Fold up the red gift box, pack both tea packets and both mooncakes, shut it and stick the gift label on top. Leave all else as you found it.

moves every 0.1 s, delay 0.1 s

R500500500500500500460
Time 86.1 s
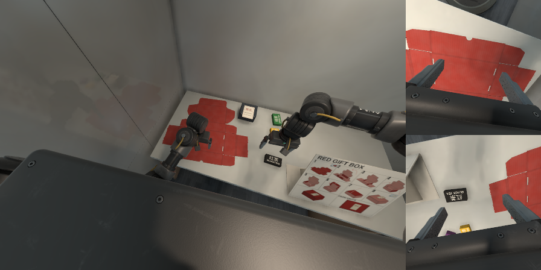C559 R588655322500600500403500523110e632565288 L494671336500600500403500523110e453639274

R499495500501489500460e500488503
R498488500502471500460e499471507
R497481500502457500460e500467506
R496479499502453499470e502474502
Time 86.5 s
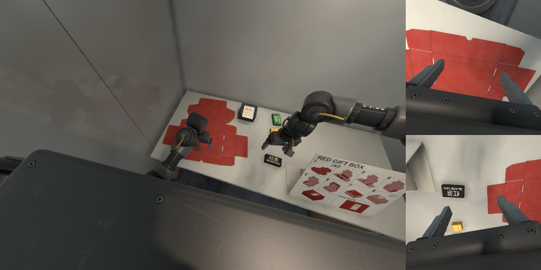C559 R587652322500600502400500497083e632560289 L494671336500600500403500523110e452639274

R496480499503453499500e502480500
R497480500503452499500
R497480500503452498500
R497481499502453497500
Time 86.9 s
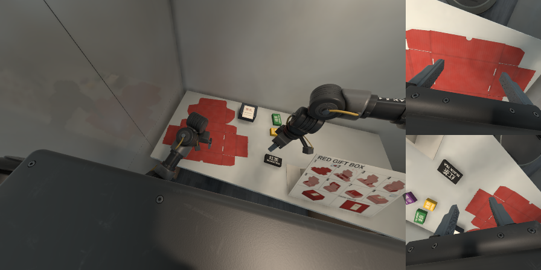C559 R586643322499600505423503436061e633551290 L494671336500600500403500523110e453639274

R496480499503453497500
R496480500503452497500e501483498
R496480500503452497500e502481497
R497481500503453496500
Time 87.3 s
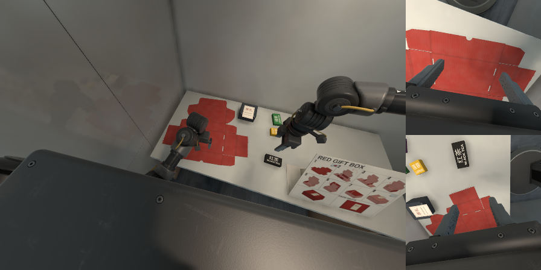C559 R584635322499600509479508403061e634544289 L494671336500600500403500523110e453639274

R497480500503453496500
R497480499503454495500
R496480500503454495500
R496480500503454494500e500484498
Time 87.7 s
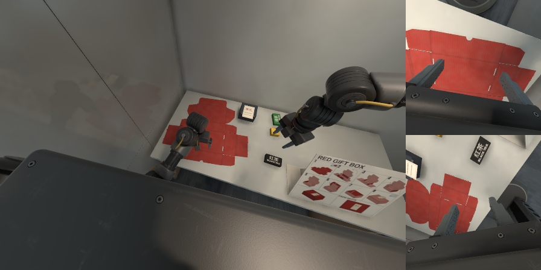C559 R583627322498599512544512411061e634538288 L494671336500600500403500523110e453639274

R496481500504453494500e501482496
R496481499504453494500
R498485499503465495500
R499492500501482497500
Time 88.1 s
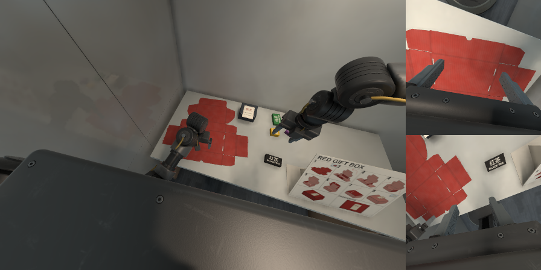C559 R582620322497599516589510456061e635531286 L494671336500600500403500523110e453639274

hold
hold
hold
B499500499
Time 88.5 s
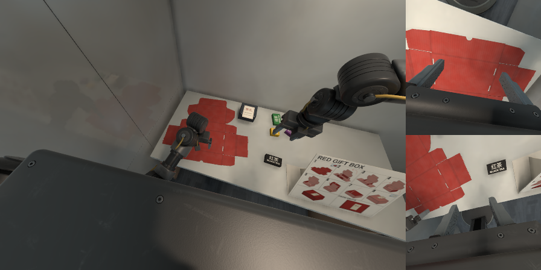C559 R581619322497599516593508464061e634530286 L494671336500600500403500523110e453639274

B494500496
B485500490
B474500483
B464501477
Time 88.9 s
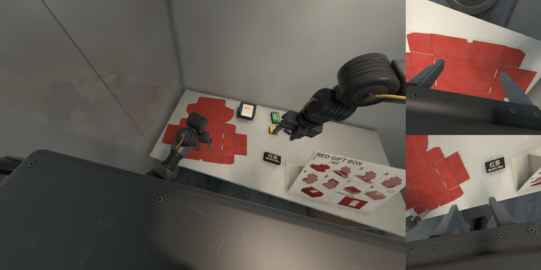C559 R581619321497599515593508464061e634530286 L494672335500600499403500523110e452639273

R500497494 B455501470
L500498496 B448502466
R500499498 B440502462
L500499499 B436502460
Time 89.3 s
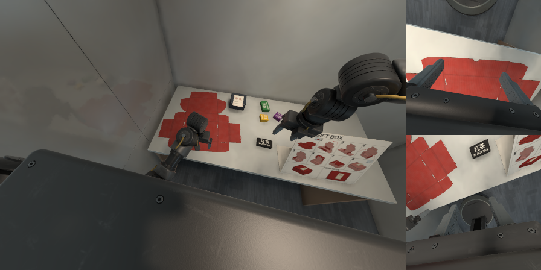C559 R582619321497599516593508464061e634530291 L494671335500600500403500523110e452639276

B433503458
B430503455
B432503457
B433503458
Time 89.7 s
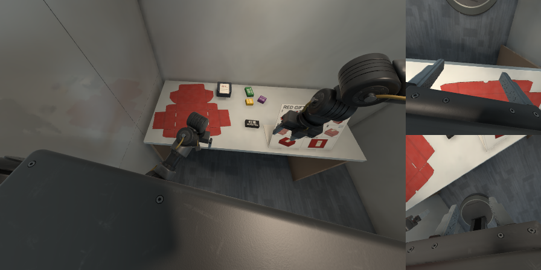C559 R582619322497599516593509464061e634530292 L494671336500600500403500523110e453639277

B436503459
B440502463
B446502467
B455501471
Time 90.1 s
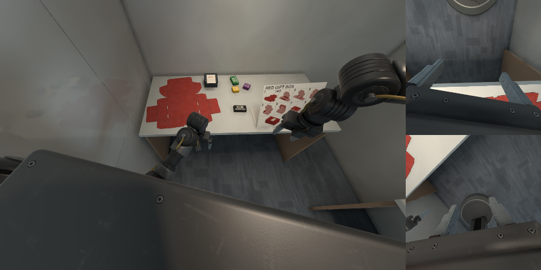C559 R582618322497599516593509464061e634530291 L494671336500600500403500523110e453639277

B462501476
B472501482
R499501503 L499501502 B483501489
B493500495
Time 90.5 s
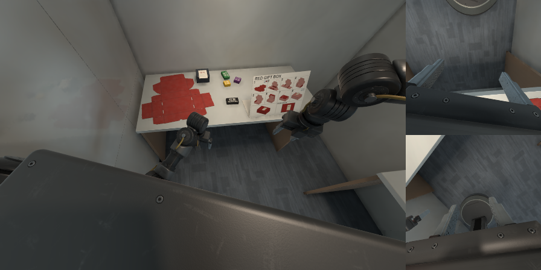C559 R582618322497599516593509464061e635530289 L494671336500600500403500523110e453639276

B504500494
B515500485
B526500473
R503502502 L502501502 B536499462
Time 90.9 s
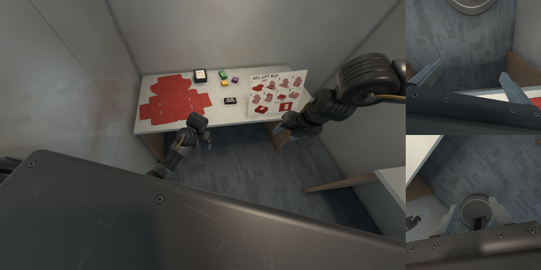C559 R582618322498599516593508464061e635530287 L494671336500600500403500523110e453639273

R504502502 L503501502 B544498453
L503501502 B552498446
R502500500 B559497440
B563496436
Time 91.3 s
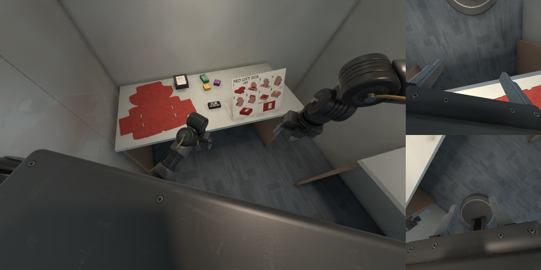C559 R582618322497599516593508464061e633530286 L494671336500600500403500523110e451639271

B568496432
L502500500 B569496432
B569495431
B568495432
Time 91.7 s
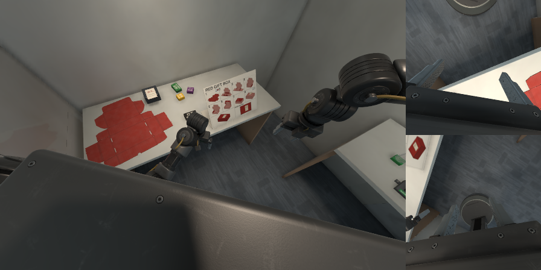C559 R582618321497599516593508464061e633530285 L494671335500600500403500523110e451639269

B565496437
B559497443
B552497449
B546497455
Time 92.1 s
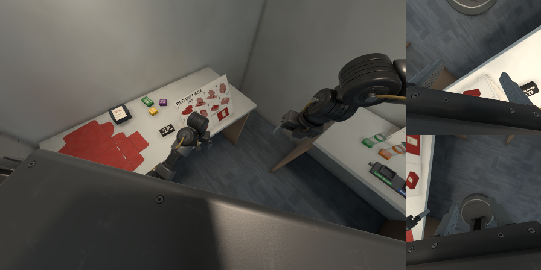C559 R582619321497599516593508464061e633530285 L494671335500600500403500523110e451639269

L499499498 B536498465
R499499498 L499499498 B526499477
R498499498 B516499486
R496498498 L497499498 B506499495
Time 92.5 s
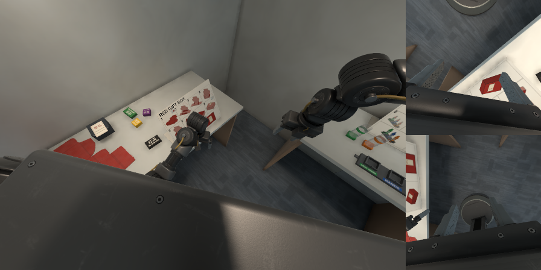C559 R581619321497599516593509464061e633530285 L494671335500600500403500523110e451639272

R497498498 L497499498 B501499503
B501499511
B504499517
B506499524
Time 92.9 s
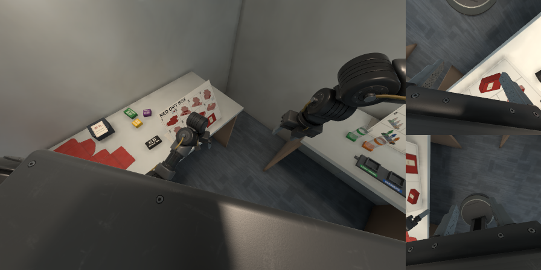C559 R582618322497599516593509464061e635530286 L494671336500600500403500523110e453639275

B508499531
R499501502 B509499538
L498500500 B510500544
B511500550
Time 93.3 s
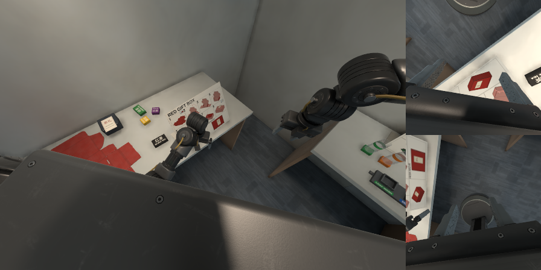C559 R581619322497599516593509464061e634530286 L494671336500600500403500523110e452639274

R499499500 B513500556
B515500561
B516500567
B517500572
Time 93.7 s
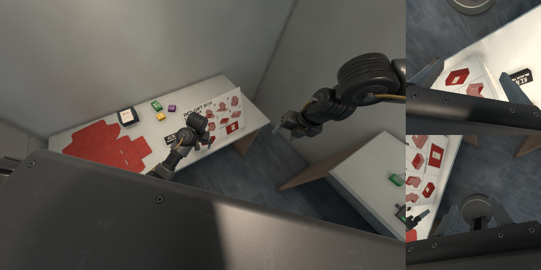C559 R581618322497599516593509464061e636530283 L494671336500600500403500523110e453639274

R498500501 L498500500 B518501576
B519501581
B519501585
B519501586
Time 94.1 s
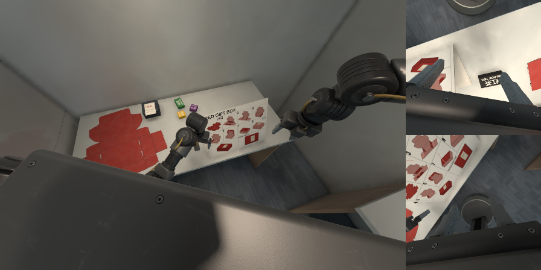C559 R581619322497599516593509464061e634530287 L493671336500600500403500523110e452639274

B521501590
B521502590
B522502592
B522502592
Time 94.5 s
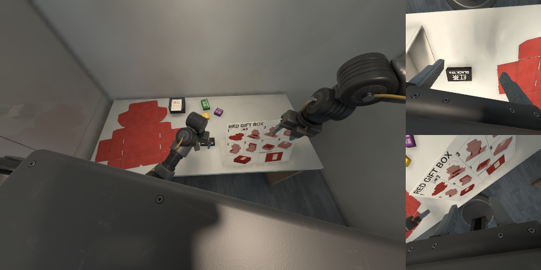C559 R581619322497599516593509464061e636530281 L493671336500600500403500523110e453639274

B522502592
B521502592
B521502589
B521502588
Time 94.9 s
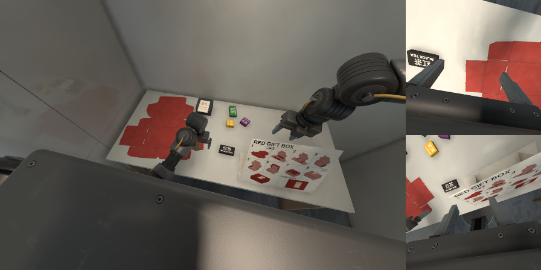C559 R581619322497599516593508464061e636530281 L493671336500600500403500523110e454639274

B520502585
B519502583
B519502578
B518502575
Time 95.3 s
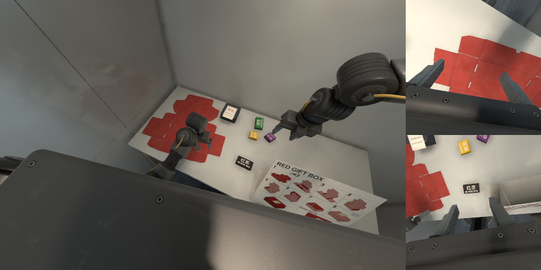C559 R581619322497599516593508464061e636530281 L493671335500600500403500523110e454639274

B517502570
B516502565
B515501559
R500499499 B513501553
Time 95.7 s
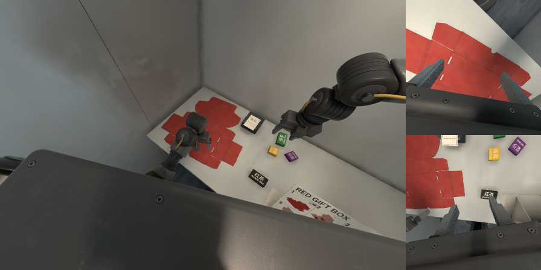C559 R581619322497599516593508464061e635530283 L493671336500600500403500523110e453639274

L501499499 B512501549
B511501543
R500500499 B509501537
B507501530
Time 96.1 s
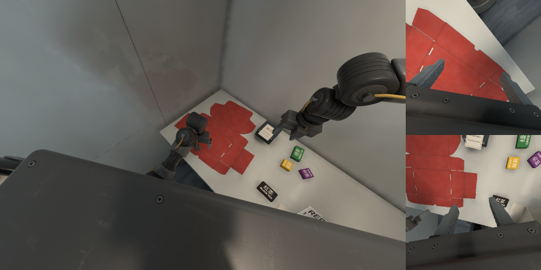C559 R581618322497599516593508464061e635530284 L494671336500600500403500523110e453639274

B506501524
R501499498 B504501517
L501500499 B503501510
R501500498
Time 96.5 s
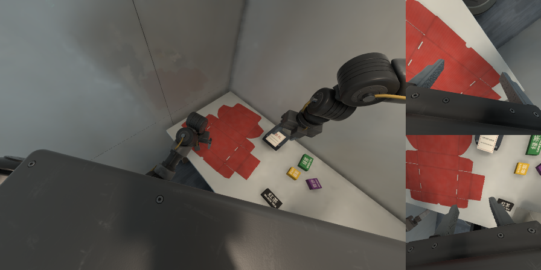C559 R581619322497599516593508464061e635530285 L494671335500600500403500523110e453639273

hold
hold
hold
hold
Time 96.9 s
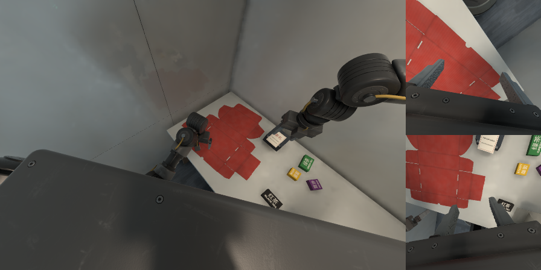C559 R581619322497599516593508464061e634530286 L494671336500600500403500523110e452639274

hold
L500499501
L504497506503502499500
L509491515507504499500
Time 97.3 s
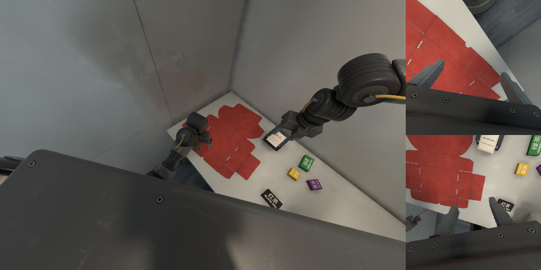C559 R582619322497599516593508464061e635530286 L494671336500600500403500523110e453639274

L516484526513507498500
L524475537518511496500
L533466545523515495500
L541455550527518495500
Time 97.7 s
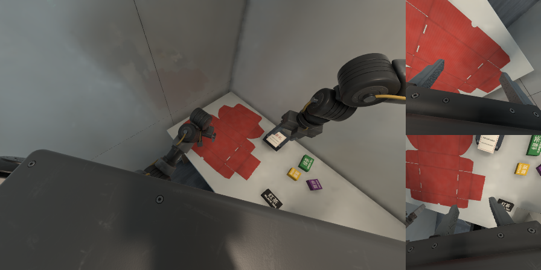C559 R582619322497599516593508464061e635530286 L501663347505598519406498534110e452638280

L549445549531521494500
L558434545534526493500
L565427536536530492500
L571421524537534493500
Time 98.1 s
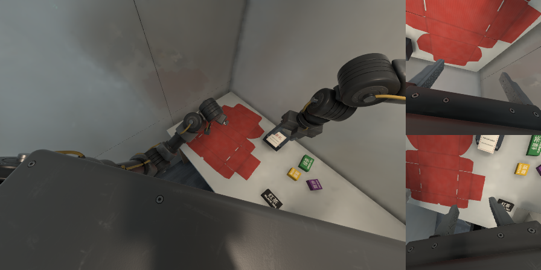C559 R581619322497599516593508464061e635530286 L522640367524580555420484558110e451632295

L572422507536537494500e493466550
L571426490536541496500e491460552
L566437473534544498500e489456550
L555453458530545502500e488452547
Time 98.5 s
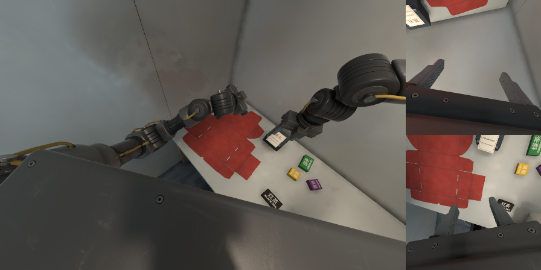C559 R581619322497599516593508464061e635530286 L547613370556550566450457575110e448618316

L542470447528546507500e488446545
L526491445527545514500e489442541
L510511450528542522500e493440536
L495524460531538528500e499438531
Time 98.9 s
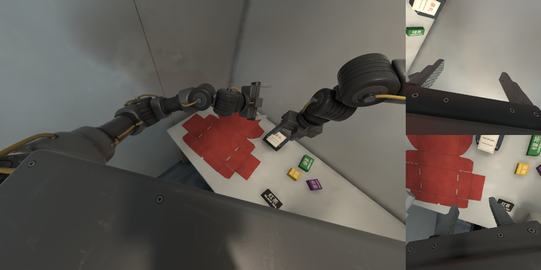C559 R581619322497599516593508464061e635530286 L566601349586537534509423563110e444598334

L482532474534533532500e502438526
L471535489536530533500e504437521
L461533503534527533500e504439516
L454529514531524533500e504441512
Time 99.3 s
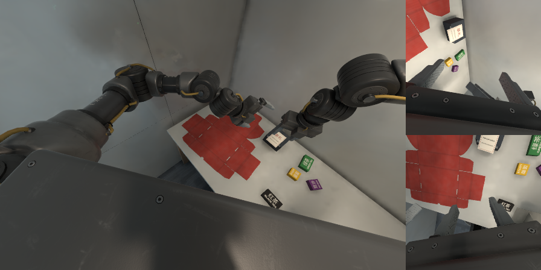C559 R581619322497599516593508464061e634530286 L558614340576562520562422508110e444574344

L449523522528521532500e503446508
L447517528525519530500e501450504
L449510529520515527500e501455502
L451504530517512525500e502459500
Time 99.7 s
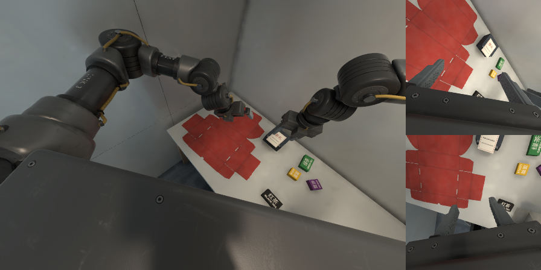C559 R581619322497599516593508464061e635530286 L540622347555579527582454467110e445552348

L456500527514509522500e500465498
L462498523512507518500e501473498
L471497518509505514500e501480498
L480497512506503509500e501484498
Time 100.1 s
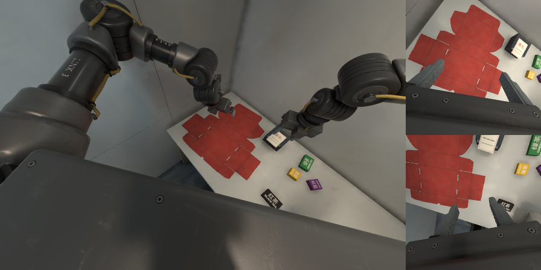C559 R581618322497599516593508464061e635530286 L522622358534586538585489448110e444538347

L489498507503502505500e500492499
hold
L499500500500500501500
hold
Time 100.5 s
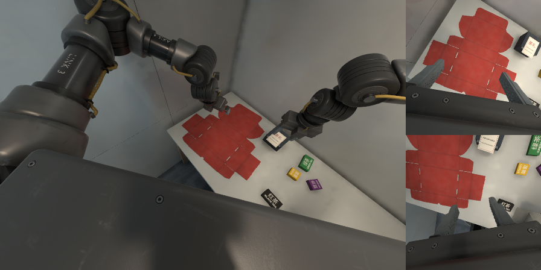C559 R582619322497599516593508464061e635530286 L516622362528586542584500445110e444534347

L500500500
hold
R500501500 L501501500
R500505500e500506500 L500505500e500505500
R500511500e500511500 L500511500e500510500
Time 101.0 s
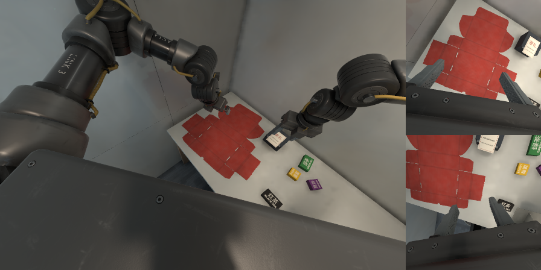C559 R582619322497599516593508464061e635530286 L517622362527587542584500445110e444534347

R500516500e500516500 L500516500e500516500
R500520500e500519500 L500520500e500520500
R500524500e500523500 L500524500e500524500
R500527500e500526501 L500527500e500526500
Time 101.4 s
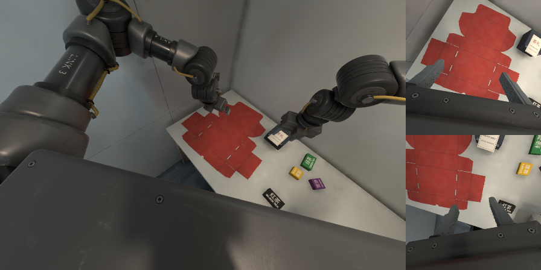C559 R582619322497599516593508464061e635531286 L517622362527587542584500445110e445535347

R500524500e500525500 L500525500e500524500
R500523500e500524500 L500523500e500523500
R500522500e500522500 L500522499e499523500
R500523499e500523500 L500523499e499523500
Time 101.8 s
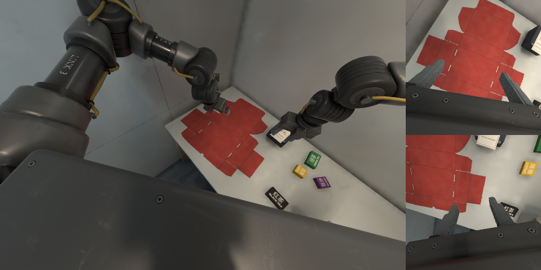C559 R582620322497599516593508464061e635531286 L517623362527587542584500445110e445535347

R499522500e500523500 L499523500e500523500
R500523500e500523500 L499523500e500523500
R500522500e500522500 L500522500e500522500
R500521500e500521500 L500521500e500521500
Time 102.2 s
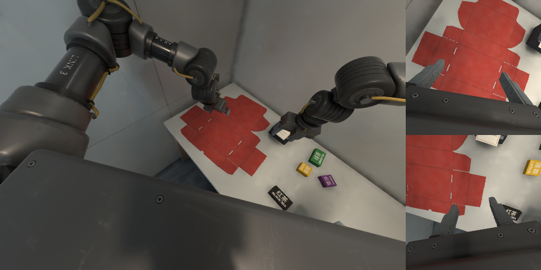C559 R582621322497599516593508464061e635530286 L516623362527587542584500445110e445534347

R500520500e500520500 L500519500e500520500
R500519500e500520500 L500519499e500520500
R500519500e500520500 L500520499e500520500
R500520499e500520500 L500520500e500520500
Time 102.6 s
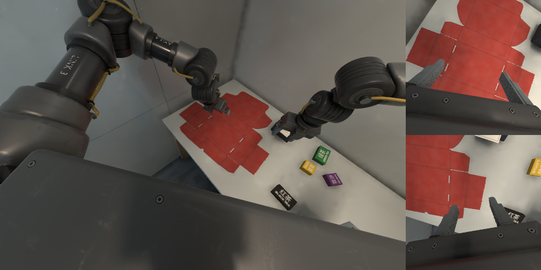C559 R582620322497599516593508464061e635531286 L517623362527587542584500445110e445535347

R500519499e500519500 L500519500e500519500
R500519500e500519500 L500519500e500519500
R500518500e500519500 L500518500e500518500
R499518500e500518500 L500517500e500518500
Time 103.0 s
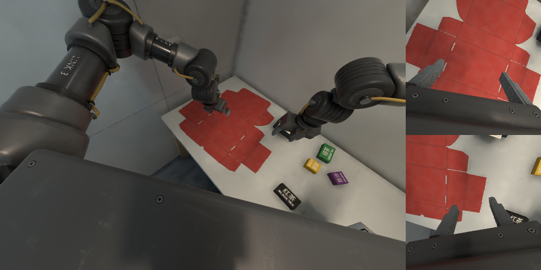C559 R582621322497599516593508464061e635531286 L517624362527587542584500445110e445535347

R499518500e500518500 L500518500e499518500
R500519500e500519500 L499519500e499519500
R500518500e500519500 L499519500e500519500
R500518500e500519500 L500518500e500519500
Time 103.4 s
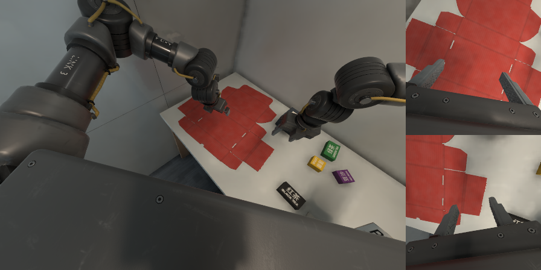C559 R581621322497599516593508464061e635532287 L517624362527587542584500445110e445536347

R500519500e500519500 L500519499e500519500
R500519500e500518500 L500519500e500518500
R500517499e500517499 L500517500e500517500
R500513500e500515498 L500512500e499514499
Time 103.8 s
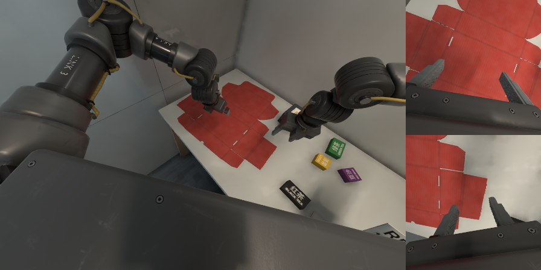C559 R582621322497599516593508464061e635531287 L516624362527587542584500445110e445535347

R500508500 L500507499
hold
L500500500
hold
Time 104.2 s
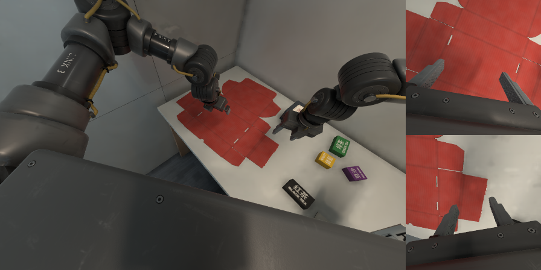C559 R582618322497599516593508464061e635530286 L517621362527587542584500445110e444534347

hold
hold
R487509493500499500500 L497518492498504501500
R474517485 L494537484496507503500
R466522481500498500500 L492549482495507503500
